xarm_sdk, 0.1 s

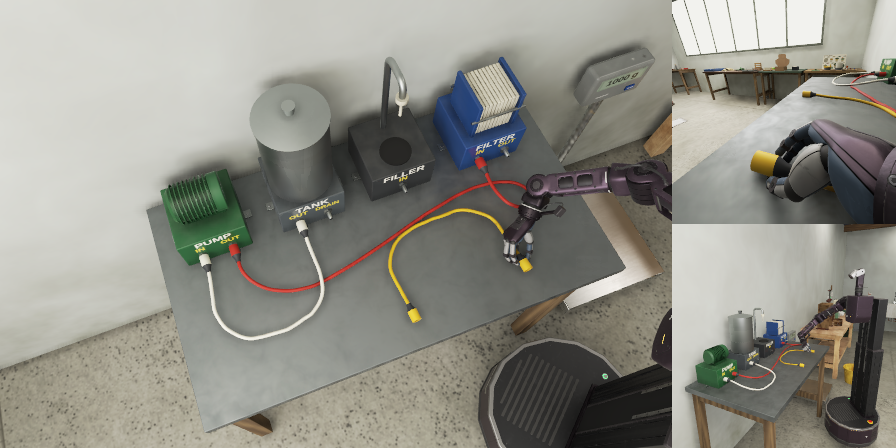R 404 -150 14, -54 44 -72, 56 82 9, 25, tips 13 21 104, 20 59 105, 5 59 105, -9 34 56, -18 33 50. Base. Camera 516 559 1488, 24 -33 -91, -85 -52 -3
arm.set_servo_cartesian([403.7, -150.5, 14.2, 173.1, -43.6, 150.3])
arm.set_gripper_position(265)
arm.move_thumb(12.8, 21.1, 104.4)
arm.move_index(20.2, 58.7, 105.2)
arm.move_middle(5.5, 59.1, 105.0)
arm.move_ring(-8.5, 33.9, 55.8)
arm.move_little(-18.2, 33.0, 50.3)
base.move(0.0, 0.0, 0.0)

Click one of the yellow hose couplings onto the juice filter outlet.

arm.set_servo_cartesian([401.8, -150.0, 12.7, 173.4, -43.6, 150.2])
arm.set_gripper_position(184)
arm.move_thumb(12.7, 24.9, 104.5)
arm.move_index(20.2, 53.7, 105.2)
arm.move_middle(5.4, 54.6, 105.2)
arm.move_ring(-8.6, 34.0, 55.9)
arm.move_little(-18.0, 33.1, 50.4)
base.move(0.0, -0.1, 0.0)
